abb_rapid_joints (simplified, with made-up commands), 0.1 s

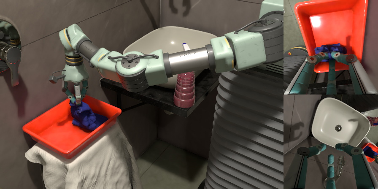R joints 123 19 -108 49 -111 133 70, 591 -198 1166, 0 0 -100, 0 100 0, 30, tips 0 -23 147, 20 12 147, -20 12 147. L joints 70 41 -58 57 103 -120 -104, 607 433 831, 1 8 -100, 91 42 5, 5, tips 0 9 146, 5 -8 146, -13 -3 146. Torso joints 306. Camera -185 1056 1482, 52 -66 -54, -79 -61 -1
T_ROB_R: MoveAbsJ [123.3,18.7,-108.1,49.5,-111.2,133.4,70.4], v10, fine, tool0;
T_ROB_R: g_MoveTo 30.2;
T_ROB_R: Set_thumb [0.0,-23.1,146.7];
T_ROB_R: Set_index [20.0,11.5,146.5];
T_ROB_R: Set_middle [-20.0,11.5,146.5];
T_ROB_L: MoveAbsJ [70.2,41.0,-57.9,57.4,103.1,-119.9,-104.2], v10, fine, tool0;
T_ROB_L: g_MoveTo 5.0;
T_ROB_L: Set_thumb [0.0,9.1,146.1];
T_ROB_L: Set_index [4.9,-7.9,146.1];
T_ROB_L: Set_middle [-12.9,-2.7,146.1];
Set_torso [306.0];

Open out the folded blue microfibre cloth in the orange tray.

T_ROB_R: g_MoveTo 30.4;
T_ROB_R: Set_thumb [0.0,-22.9,147.0];
T_ROB_R: Set_index [20.0,12.0,147.2];
T_ROB_R: Set_middle [-20.0,12.0,147.2];
T_ROB_L: MoveAbsJ [66.9,41.4,-57.2,53.3,95.1,-112.2,-110.0], v300, fine, tool0;
T_ROB_L: g_MoveTo 40.5;
T_ROB_L: Set_thumb [0.0,-21.4,123.5];
T_ROB_L: Set_index [-28.8,16.1,110.5];
T_ROB_L: Set_middle [26.3,15.6,111.4];
